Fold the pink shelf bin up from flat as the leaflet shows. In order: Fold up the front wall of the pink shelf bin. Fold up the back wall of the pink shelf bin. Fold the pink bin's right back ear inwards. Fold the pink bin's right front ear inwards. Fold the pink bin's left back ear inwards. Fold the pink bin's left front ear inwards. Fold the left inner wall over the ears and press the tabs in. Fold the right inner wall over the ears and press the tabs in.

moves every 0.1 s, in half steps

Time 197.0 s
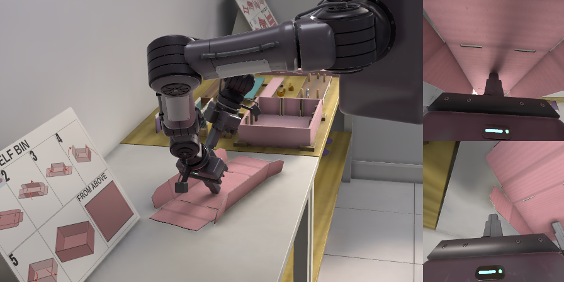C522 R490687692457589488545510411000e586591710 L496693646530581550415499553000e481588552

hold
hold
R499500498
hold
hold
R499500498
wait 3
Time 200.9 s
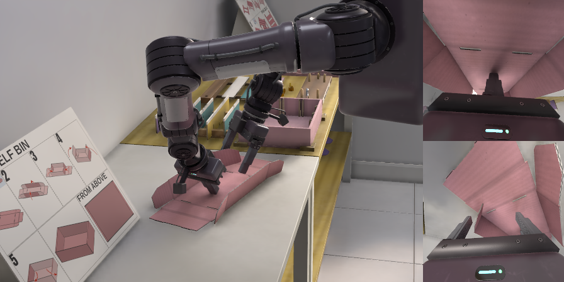C522 R506688676456589489544510411100e597592714 L495693645530581551415498553000e481588551

R501482504500500500460
R500464510500500500460
R498458514500500500460
R500460513
R497462515e506478505
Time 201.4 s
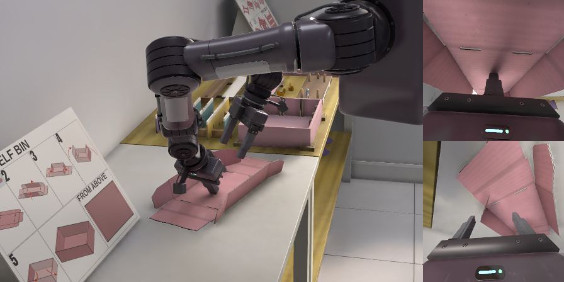C522 R506679679456589489544510411077e600588715 L495693645530581551415498553000e481588551

R496466521500500500460e506476505
R495474529500500500460
R494482535500500500460
R494494538500500500460
R495508539500500500460
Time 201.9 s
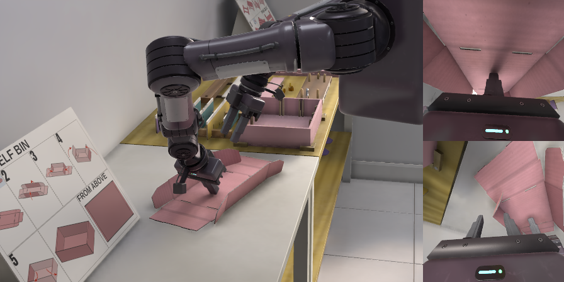C522 R504674688456589489544510411038e602584716 L495693645530581551415498553000e481588551

R496528528500500500460
R498544517500500500469
R499552508
R501550502500500500500
R510532487
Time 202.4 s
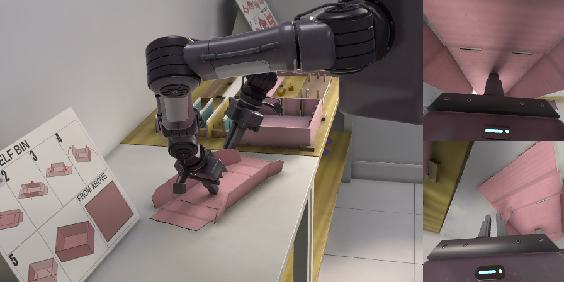C522 R504686691457589489544510411004e600589715 L495693645530581551415499553000e481588551

R520514474
R522502457
R515498445e494500499
R495498438e472504494
R475502438e452510487
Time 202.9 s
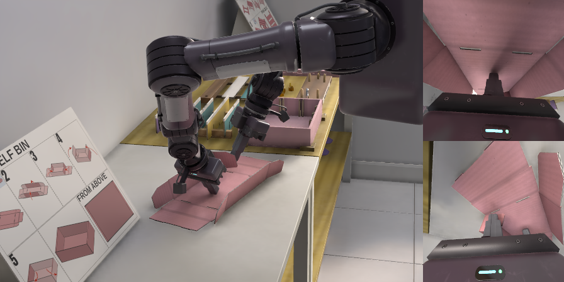C522 R506687678456589489544510411000e599591714 L495693645530581551415498553000e481588551

R464508450
R459510466
R457510483
R459510493
R476506498
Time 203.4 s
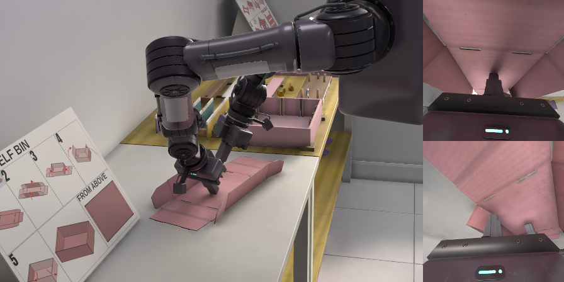C522 R495690671457589489544510411000e586594710 L495693645530581551415499553000e481588551

R498504501
R536506510
R564508524
R564508549e560488522
R552504564499500498500e552482518
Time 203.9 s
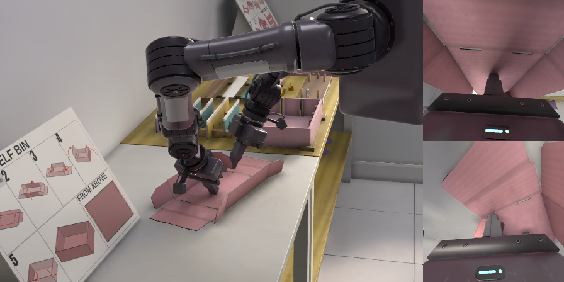C522 R507692679457589489544510411000e596593713 L495693645530581551415498553000e481588551

R543474535495496494500
R542444498492494486500
R547434476491494485500
R554442465491494485500
R562460459491494482500
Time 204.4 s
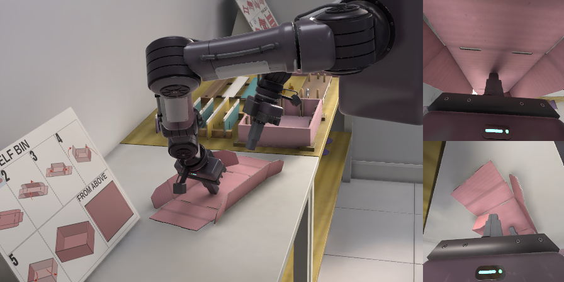C522 R520678676468593480549498413000e606586716 L495693645530581551415498553000e481588551

R567476453491492482500
R569490449489492483500e508490501
R569504449489494483500
R561522455491494485500
R553538464491492485500
